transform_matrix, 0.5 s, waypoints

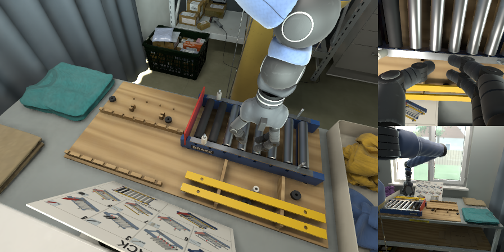R 761 -115 155, 0 4 -100, 5 100 4, 22, tips 0 -23 176, 15 21 178, -15 21 178. Base. Camera 1105 -225 653, -57 -14 -81, -24 97 0
matrix: -0.999 0.048 -0.005 0.761 0.047 0.998 0.039 -0.115 0.007 0.038 -0.999 0.155; gripper: 0.022; thumb: 0.000 -0.023 0.176; index: 0.015 0.021 0.178; middle: -0.015 0.021 0.178
base: 0.000 0.000 0.000

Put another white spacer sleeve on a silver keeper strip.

matrix: -0.991 -0.132 0.001 0.847 -0.132 0.991 0.037 -0.067 -0.006 0.037 -0.999 0.111
